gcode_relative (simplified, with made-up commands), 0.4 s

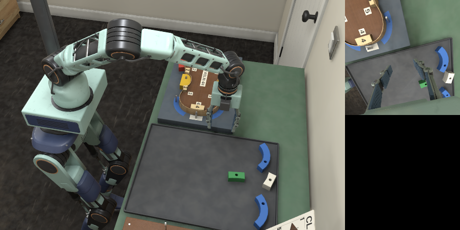R 574 35 111, 0 0 -100, 100 1 0, 73. Base. Camera 578 -859 1150, -14 65 -75, 98 20 0

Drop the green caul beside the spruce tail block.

G91 G1 X49.3 Y-94.4 Z-4.5 A0.2 B0.0 C5.5 S72.6
